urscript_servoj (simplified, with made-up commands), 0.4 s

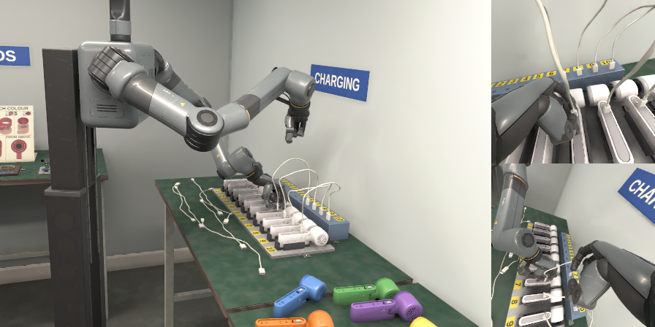R joints 54 26 -36 89 75 -83 -21, 586 21 322, -9 -1 -100, 20 98 -3, 6, tips 17 30 108, 25 62 109, 6 44 75, -13 40 66. L joints 37 43 -80 95 0 -59 134, 569 88 66, 21 -35 -91, -83 -55 2, 0, tips 17 -35 107, 24 -52 109, 6 -45 63, -14 -43 56. Torso joints 794. Base. Camera 438 -1431 627, 1 97 -25, 100 1 5
right: servoj([0.9476, 0.4575, -0.6232, 1.5597, 1.3037, -1.4509, -0.3673])
right: rq_move(239)
right: set_thumb([0.017, 0.030, 0.108])
right: set_index([0.025, 0.062, 0.109])
right: set_middle([0.006, 0.044, 0.075])
right: set_ring([-0.013, 0.040, 0.066])
left: servoj([0.6507, 0.7447, -1.4038, 1.6497, 0.0003, -1.0311, 2.3318])
left: rq_move(255)
left: set_thumb([0.017, -0.035, 0.107])
left: set_index([0.024, -0.052, 0.109])
left: set_middle([0.006, -0.045, 0.063])
left: set_ring([-0.014, -0.043, 0.056])
set_torso([0.794])
set_base([0.000, 0.000, 0.0000])

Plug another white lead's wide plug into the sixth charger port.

right: servoj([0.9497, 0.4565, -0.6225, 1.5530, 1.3055, -1.4508, -0.3714])
right: set_thumb([0.017, 0.031, 0.108])
right: set_index([0.025, 0.063, 0.109])
right: set_ring([-0.013, 0.040, 0.067])
left: servoj([0.6386, 0.7279, -1.4087, 1.6115, -0.0197, -0.9957, 2.3418])
left: rq_move(254)
left: set_thumb([0.021, -0.051, 0.099])
left: set_index([0.023, -0.037, 0.099])
left: set_ring([-0.013, -0.043, 0.056])
set_base([0.000, 0.000, -0.0004])
